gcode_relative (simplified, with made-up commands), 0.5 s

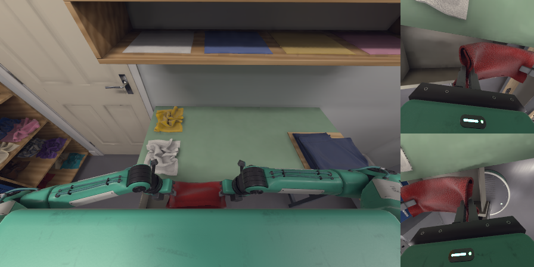R 282 -100 887, 1 37 -93, -1 -93 -37, 7. L 285 128 886, -1 -37 -93, -2 -93 37, 8. Base. Head 0 52. Camera 129 3 1527, 61 0 -79, 0 -100 0

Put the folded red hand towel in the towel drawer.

T1 G91 G1 X-0.1 Y0.8 Z0.1 A0.0 B0.0 C0.0 S5.2
T2 G91 G1 X-0.1 Y0.8 Z-0.1 A0.0 B0.0 C0.0 S4.3
M100 (base) 1.0 85.5 -0.2
